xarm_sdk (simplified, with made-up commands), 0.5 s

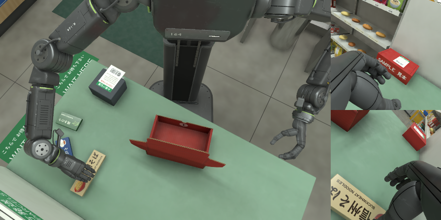R 494 -383 91, 2 3 -100, 40 92 4, 75, tips 12 -5 104, 18 83 106, 3 83 105, -10 83 102, -23 82 89. L 423 287 251, 40 -76 -51, -88 -47 1, 36, tips 13 -15 105, 18 -64 106, 4 -64 105, -10 -64 102, -23 -66 92. Base. Camera 637 -76 1080, -37 -1 -93, -5 100 1
right.set_servo_cartesian([494.0, -382.8, 90.6, 177.9, 0.1, 156.5])
right.set_gripper_position(793)
right.move_thumb(12.3, -4.5, 104.2)
right.move_index(17.8, 83.2, 105.7)
right.move_middle(3.3, 83.4, 105.4)
right.move_ring(-10.5, 83.4, 102.2)
right.move_little(-22.9, 82.4, 88.7)
left.set_servo_cartesian([423.0, 287.1, 251.1, 178.7, -59.6, -60.5])
left.set_gripper_position(376)
left.move_thumb(12.6, -15.4, 104.6)
left.move_index(18.0, -63.9, 105.5)
left.move_middle(3.5, -63.5, 105.2)
left.move_ring(-10.3, -64.4, 102.4)
left.move_little(-23.0, -65.9, 91.8)
base.move(0.0, 0.0, 0.0)

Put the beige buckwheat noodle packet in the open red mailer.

right.set_servo_cartesian([494.5, -383.0, 71.6, 177.8, 0.1, 156.5])
right.set_gripper_position(787)
right.move_thumb(12.4, -4.0, 104.1)
right.move_middle(3.2, 83.6, 104.8)
right.move_ring(-10.4, 83.5, 102.2)
right.move_little(-23.1, 83.6, 88.5)
left.set_servo_cartesian([423.5, 286.9, 231.7, 178.7, -59.6, -60.6])
left.set_gripper_position(378)
left.move_thumb(12.7, -15.1, 104.6)
left.move_index(18.1, -63.8, 105.5)
left.move_middle(3.5, -63.5, 105.3)
left.move_ring(-10.4, -65.1, 102.3)
left.move_little(-22.9, -65.7, 91.8)
base.move(-0.1, 0.2, 0.0)
